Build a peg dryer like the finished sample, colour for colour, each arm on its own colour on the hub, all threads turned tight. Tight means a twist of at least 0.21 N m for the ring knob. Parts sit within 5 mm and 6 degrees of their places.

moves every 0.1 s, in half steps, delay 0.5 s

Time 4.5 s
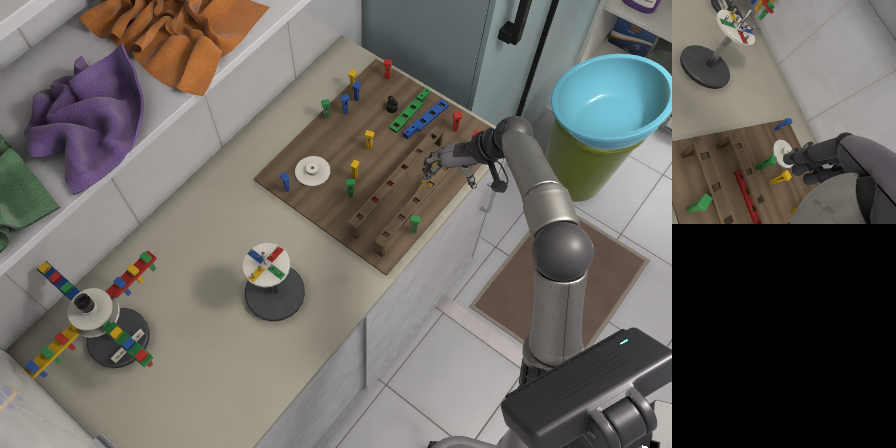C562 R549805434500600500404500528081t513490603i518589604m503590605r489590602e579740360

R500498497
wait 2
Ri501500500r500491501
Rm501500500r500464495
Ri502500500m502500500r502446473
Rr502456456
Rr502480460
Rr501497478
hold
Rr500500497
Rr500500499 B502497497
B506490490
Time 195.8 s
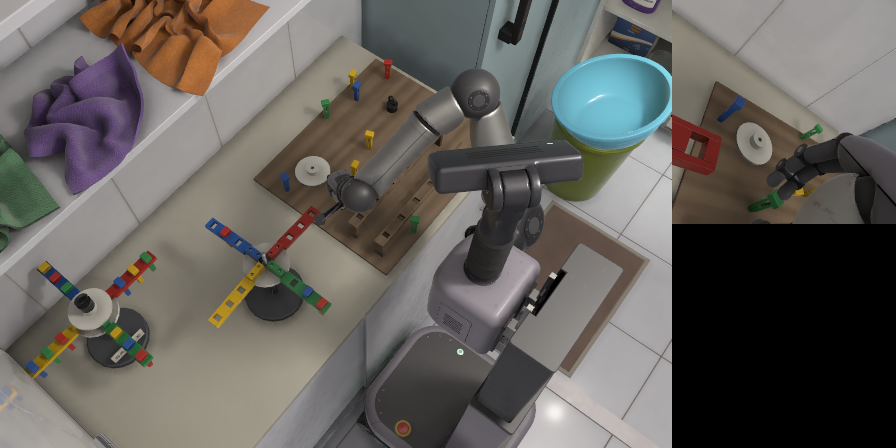C562 R491833446499600503473497596026t512520604i520558605m506559605r492534555e557749447

R552538673500554500500
R546546651500548500500
R531558608500536500500
R518562563500522500500
R508548527501512501500
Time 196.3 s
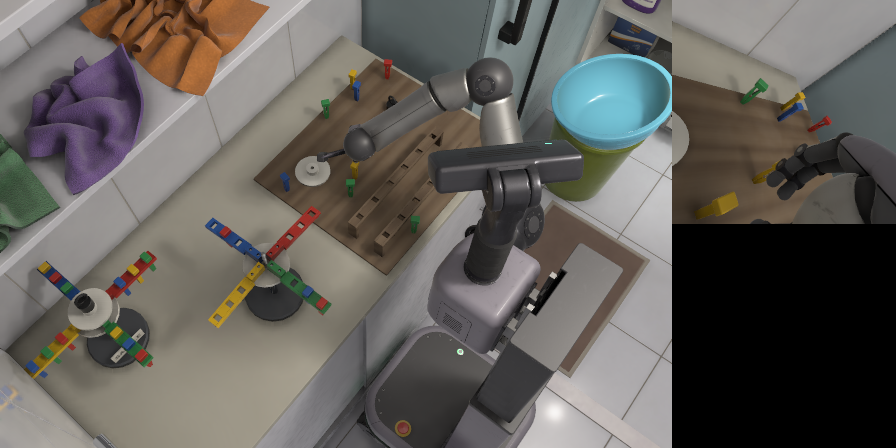C562 R502839482500600501510499599026t512520604i520558605m506559605r492534555e564756458

R503528508
hold
hold
hold
hold
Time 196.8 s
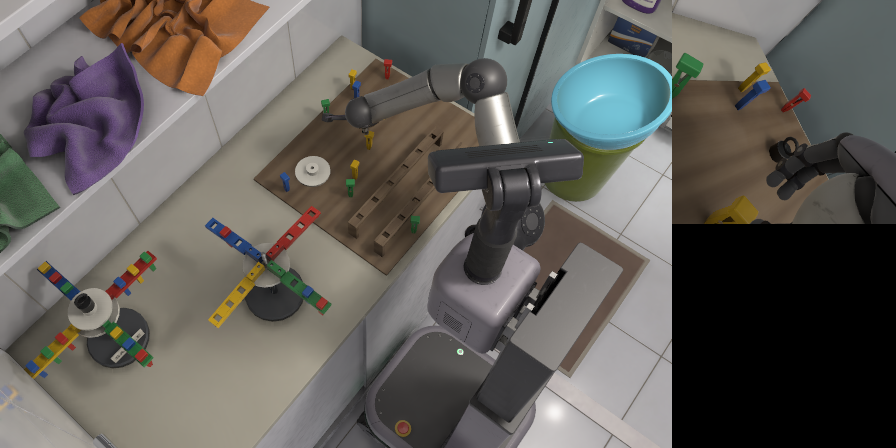C562 R508850503501600500533500594026t512520604i520558605m506559605r492534555e562765465

hold
hold
R498496496
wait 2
R501510493
R502522491500498500500
R504530493
R501530496t500503500i499496500m500496500
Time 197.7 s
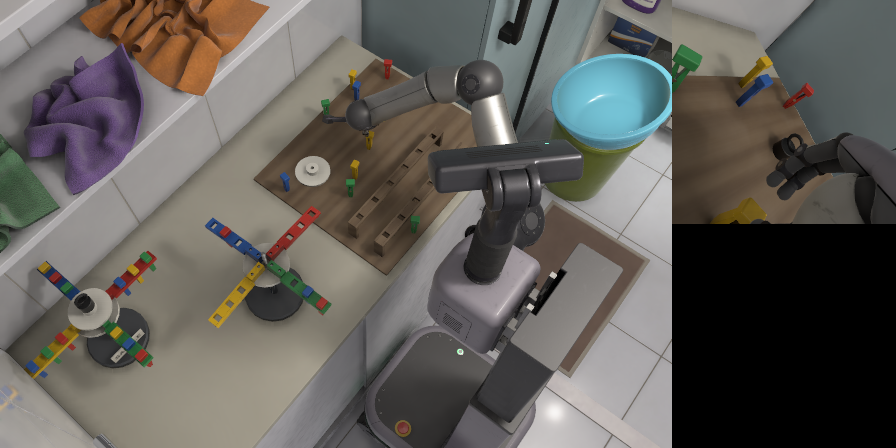C562 R508851503500600500534500594026t512520604i520558605m506559605r492534555e561765465

R500522497t500504500m500495500
R500514497i500495500m500495500
Rt500503500i500495500m500495500
Rt500503500i500496500m500495500
Ri500495500m500495500
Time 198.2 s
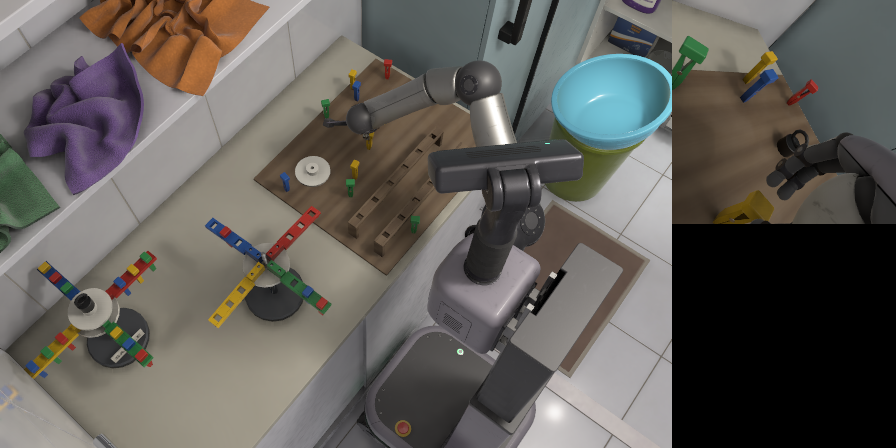C562 R508855502500600500533500594025t512521604i520558605m506558605r492534555e560767465

Rt500498500i500495500
Rt500502499i500499499m500499499
Rt501509498i499498499m499497498r500500499
R499494499t502516496i499497499m499496498r500500497
R500466497500498500500i499495498m499495498
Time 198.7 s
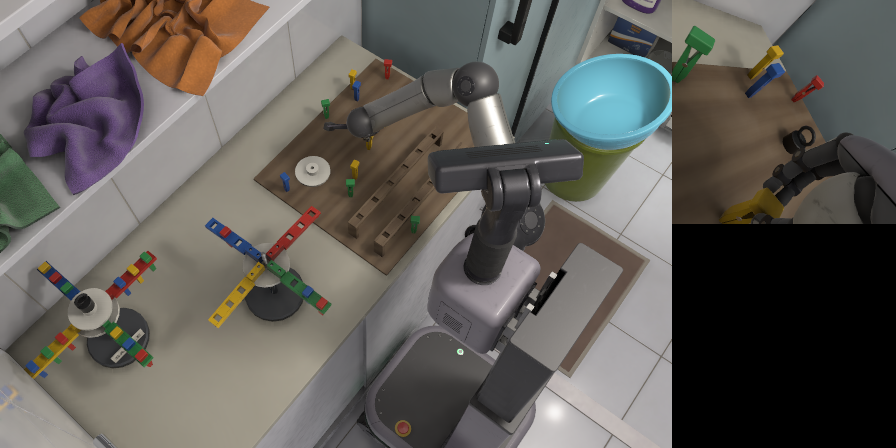C562 R508857502500600500533500594014t513524604i520551605m506551606r492534555e560768466

R495434490500494500500t501513496i499493497m500493497
R484406455500482500500i499492497m500492497r500500498
R470394415501470499500r500500498
R455400377501460499500r500500498
R447410354503454500500
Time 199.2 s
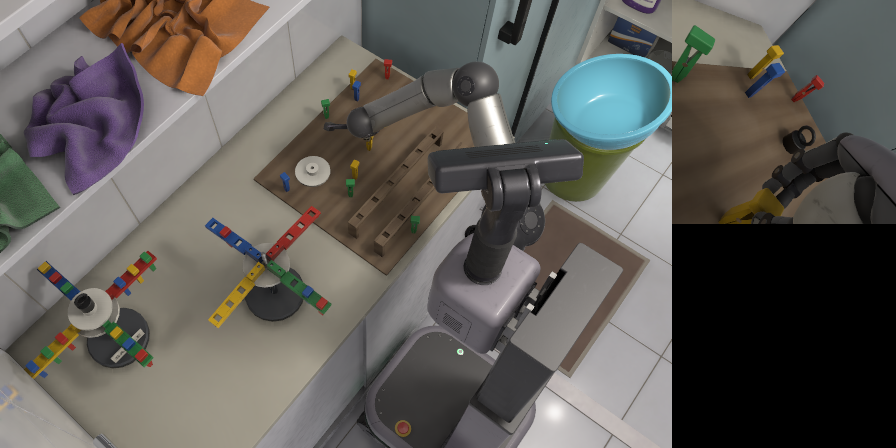C562 R508856502500600500533500594012t513526604i520551606m505550605r492534553e560767466

R444422342503452500500t501513496r500500498
R442426338503452500500
R442428335501452499500
R442428335501452499500r500501499
R441430334501452499500
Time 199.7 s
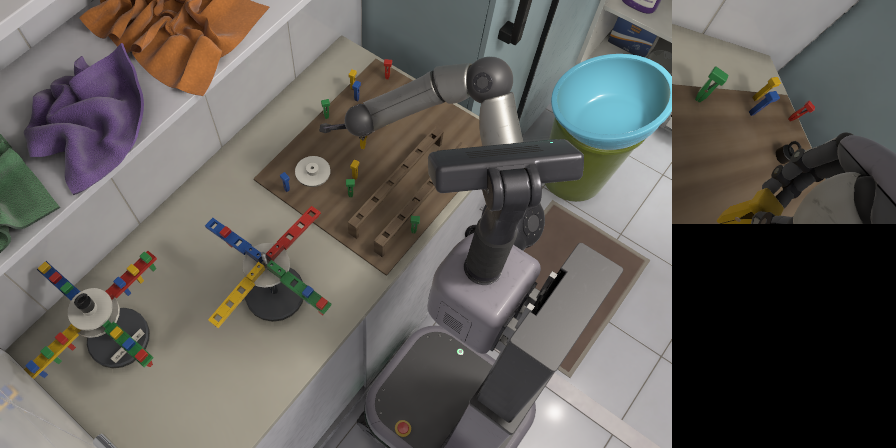C562 R502838487500600501515499599011t513526604i520550605m505549605r492534550e565757459

R442430335501452501500
R442430335501452501500
R442430335501450501500i499494498r500501499
R441430334500450500500
R441430334500450500500
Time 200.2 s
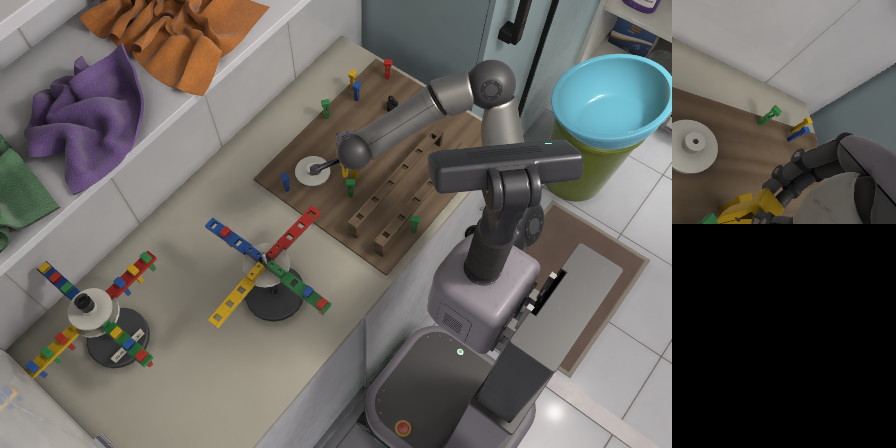C562 R491824456500600503483497598011t513526604i520550605m505549605r492534548e562748448

R441430334500452500500e460484431
R442430335501452501500
R442436333500452503500
R444452337500452503500
R454502367499458501500
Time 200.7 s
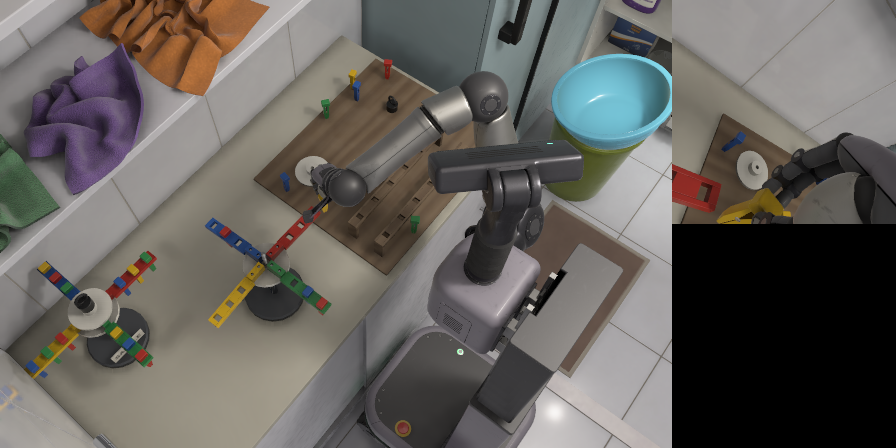C562 R479811425498600504452496588011t513526604i520550605m505549605r492535547e555743437

R468552405499466501500
R481580447500478500500
R493580475
R498556490
hold
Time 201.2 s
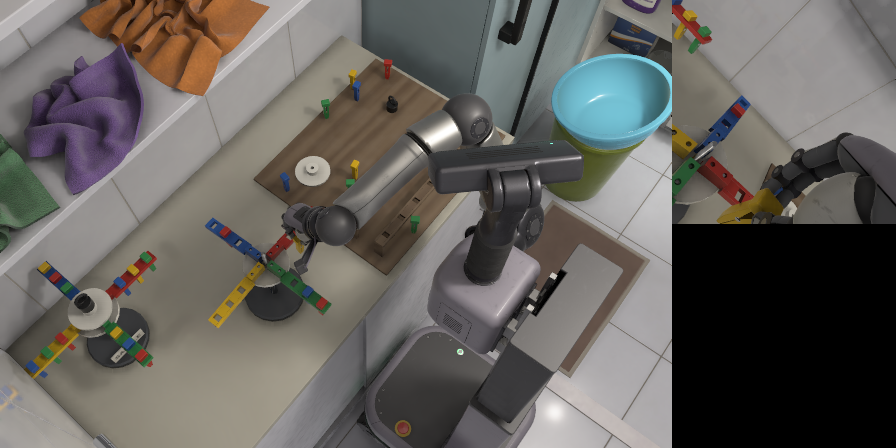C562 R469800394496600504428495569011t513526604i520550605m505549605r492535547e546742423

hold
R500504500
hold
hold
hold
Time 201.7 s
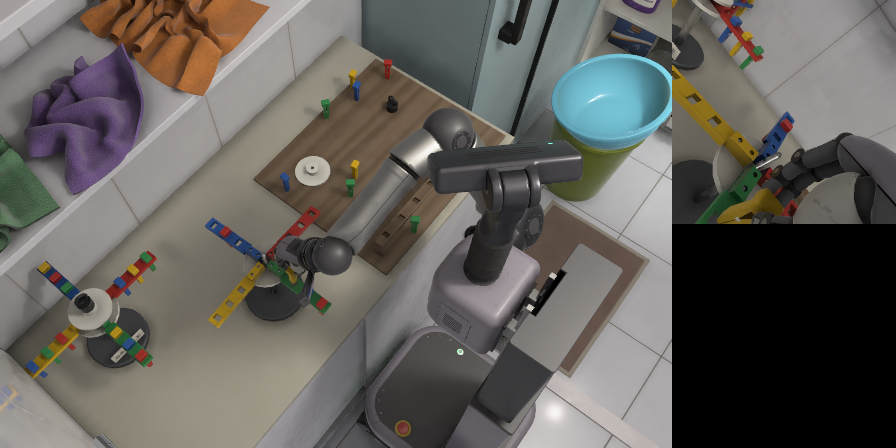C562 R466813388496600504421495561011t513526604i520550605m505549605r492535547e540745420

hold
hold
R500500500
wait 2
R500500500501498501500
R499500501503494500500
R499502501
R501506501
R500510500t500514496r500501500
R500514500e500498492
